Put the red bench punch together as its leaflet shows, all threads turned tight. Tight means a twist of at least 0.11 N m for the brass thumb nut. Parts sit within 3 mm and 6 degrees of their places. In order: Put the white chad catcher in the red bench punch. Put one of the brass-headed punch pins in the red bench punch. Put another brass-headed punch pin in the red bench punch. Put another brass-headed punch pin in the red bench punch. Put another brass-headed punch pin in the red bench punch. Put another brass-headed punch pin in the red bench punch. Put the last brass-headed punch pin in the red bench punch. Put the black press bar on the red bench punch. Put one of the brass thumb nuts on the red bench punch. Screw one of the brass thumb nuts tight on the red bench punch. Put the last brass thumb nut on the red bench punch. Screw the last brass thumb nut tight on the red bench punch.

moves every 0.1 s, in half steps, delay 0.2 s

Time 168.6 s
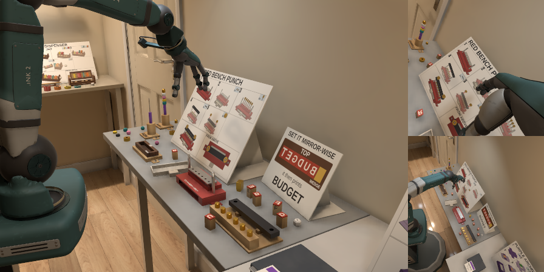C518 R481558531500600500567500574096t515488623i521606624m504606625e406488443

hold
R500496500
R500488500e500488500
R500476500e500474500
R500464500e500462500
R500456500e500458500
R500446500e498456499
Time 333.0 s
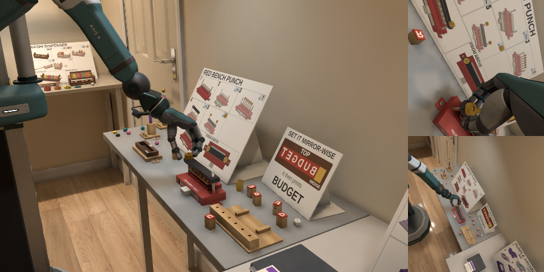C518 R479597502518591463590500544028t515521625i524564626m506564626e394476508

Rt500506500i500501500
Rt500506499
Rt500506499i500501500
Rt500503499i500498499m499497499
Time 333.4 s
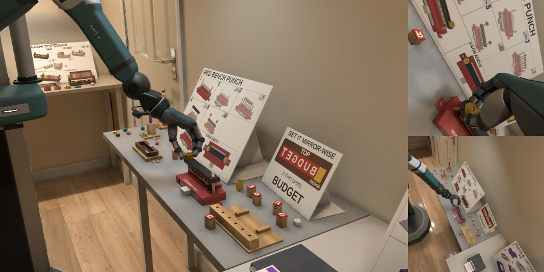C518 R479597501518591463590500544022t515528625i524564625m507564626e394476508

Rt501513497i499493498m499492497
Rt502522493i498488497m499488495
Rt503527490i498486496m499486494
hold
Rt502522492i499489496m500489495
Rt501519494i499491497m500491496
Ri498491497
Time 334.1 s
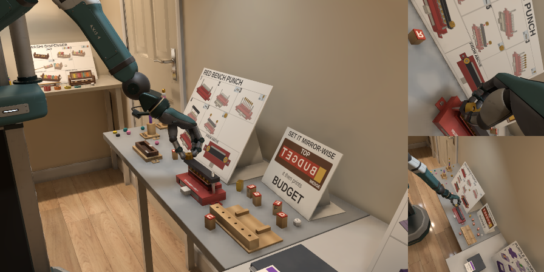C518 R479597501518591463590500544016t516531624i524562625m506562625e394476508

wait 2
R500500500504504501500
R500498500508510502500
R501498498513516504500
R501498496517522505500
R501498496521526506500
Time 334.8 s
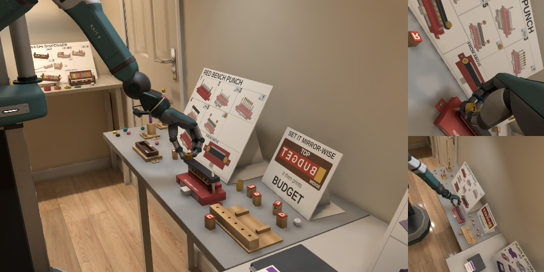C518 R479597502515593466592500540017t514531624i523563625m506562625e394476508

R502498494523528506500t504521493i499490497m500489496
R502498494523530506500t505524491i498489496m500488495
R502498494524530504500t506527490i498488496m500487495
R502498494522530504500
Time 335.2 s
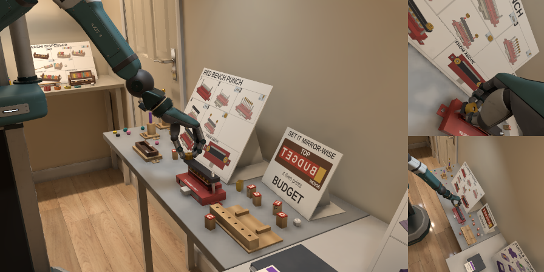C518 R479597502506597478597499522016t512531624i524562625m506563625e394477507

R500498494522530502500t507527490
R500498494523530500500t508527489m499486494
R500500494523532500500
R498500493523532498500
